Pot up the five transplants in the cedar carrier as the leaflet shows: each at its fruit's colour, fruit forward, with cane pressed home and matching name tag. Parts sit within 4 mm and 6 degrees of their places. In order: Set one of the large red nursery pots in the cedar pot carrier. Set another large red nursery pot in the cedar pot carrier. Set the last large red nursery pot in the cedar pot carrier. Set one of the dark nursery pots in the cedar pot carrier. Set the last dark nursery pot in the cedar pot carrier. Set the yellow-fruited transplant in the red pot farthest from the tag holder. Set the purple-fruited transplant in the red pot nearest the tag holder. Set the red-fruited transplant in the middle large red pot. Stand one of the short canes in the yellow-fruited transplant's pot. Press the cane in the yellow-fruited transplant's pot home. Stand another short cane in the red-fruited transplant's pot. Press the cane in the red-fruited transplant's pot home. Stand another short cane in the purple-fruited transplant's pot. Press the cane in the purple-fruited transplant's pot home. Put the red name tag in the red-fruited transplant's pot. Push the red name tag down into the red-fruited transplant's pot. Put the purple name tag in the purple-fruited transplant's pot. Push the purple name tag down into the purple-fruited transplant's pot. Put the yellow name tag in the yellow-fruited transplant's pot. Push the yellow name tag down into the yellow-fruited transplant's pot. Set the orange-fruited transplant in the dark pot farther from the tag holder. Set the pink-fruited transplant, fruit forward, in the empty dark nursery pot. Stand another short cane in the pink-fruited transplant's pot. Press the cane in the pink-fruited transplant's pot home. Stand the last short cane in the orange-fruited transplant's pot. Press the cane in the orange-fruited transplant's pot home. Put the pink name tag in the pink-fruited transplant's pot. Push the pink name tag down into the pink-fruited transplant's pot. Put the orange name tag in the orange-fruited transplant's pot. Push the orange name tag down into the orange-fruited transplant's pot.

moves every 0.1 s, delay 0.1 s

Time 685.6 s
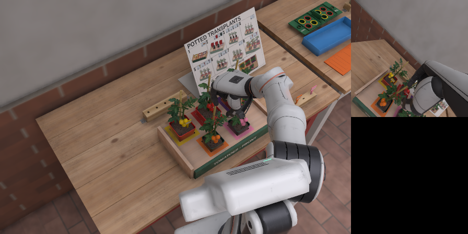C554 R541755439499600509431493572023t521535677i522597678m509561605r486557594l469555585e552646323

R500507504
R501510503
R500510500
R500510499
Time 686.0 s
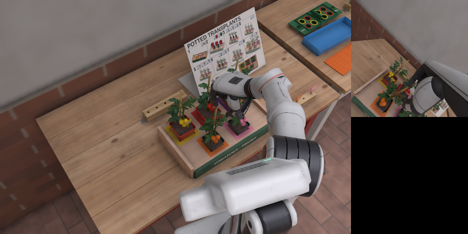C554 R541758441499600509431493572022t521535677i522597678m509561605r486557594l469555585e552646326

R500512498i499500500
R501506500
hold
hold
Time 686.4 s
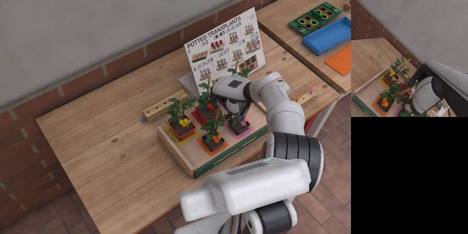C554 R541761440499600509431493572023t521535677i521597678m509561605r486557594l469555585e553646328

hold
R500493500
R500486500
R500484499
R500486499
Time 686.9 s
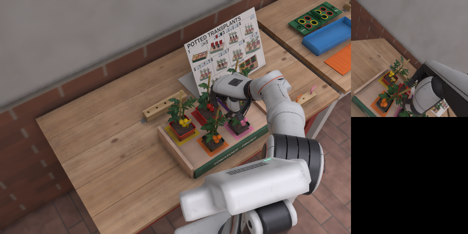C554 R541758441499600509431493572023t521535677i521597678m509561605r486557594l469555585e553646326

R500492499
R500497500
hold
hold
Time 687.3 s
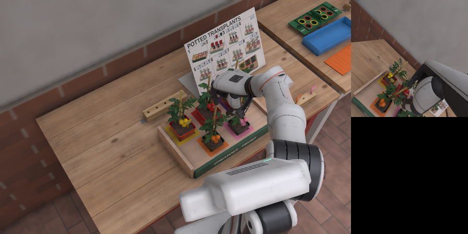C554 R541755440499600509431493572022t521535677i521597678m509561605r486557594l469555585e552646324

hold
hold
hold
hold
